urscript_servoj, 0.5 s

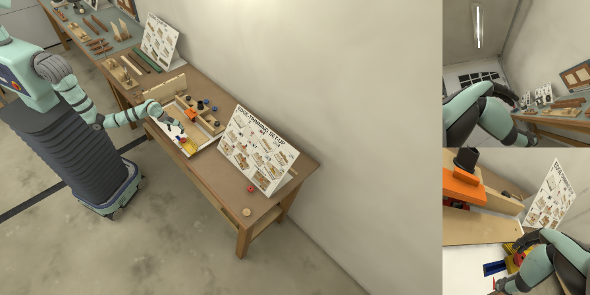R joints -2 12 49 96 17 -82 51, 244 -626 96, 0 0 -100, 28 -96 0, 56, tips 13 5 104, 20 73 106, 6 74 105. L joints -30 18 46 106 102 -23 -35, 252 618 252, 78 14 -61, -46 -54 -71, 60, tips 12 -3 104, 18 -76 105, 4 -76 105. Torso joints 407. Base. Camera -479 -1295 1182, 54 28 -80, 46 -89 0
servoj([-0.0424, 0.2040, 0.8473, 1.6696, 0.2928, -1.4308, 0.8939]) # right
rq_move(77) # right
set_thumb([0.013, 0.005, 0.104]) # right
set_index([0.020, 0.073, 0.106]) # right
set_middle([0.006, 0.074, 0.105]) # right
servoj([-0.5179, 0.3093, 0.7999, 1.8414, 1.7794, -0.4069, -0.6105]) # left
rq_move(64) # left
set_thumb([0.012, -0.003, 0.104]) # left
set_index([0.018, -0.076, 0.105]) # left
set_middle([0.004, -0.076, 0.105]) # left
set_torso([0.407])
set_base([0.000, 0.000, 0.0000])

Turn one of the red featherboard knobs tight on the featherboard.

servoj([-0.0538, 0.2931, 0.8858, 1.5658, 0.3533, -1.3735, 0.8380]) # right
rq_move(92) # right
set_thumb([0.013, 0.010, 0.104]) # right
set_index([0.020, 0.073, 0.105]) # right
set_middle([0.006, 0.071, 0.105]) # right
rq_move(63) # left
set_thumb([0.013, -0.003, 0.104]) # left
set_middle([0.003, -0.077, 0.105]) # left
set_base([0.000, 0.000, 0.0002])
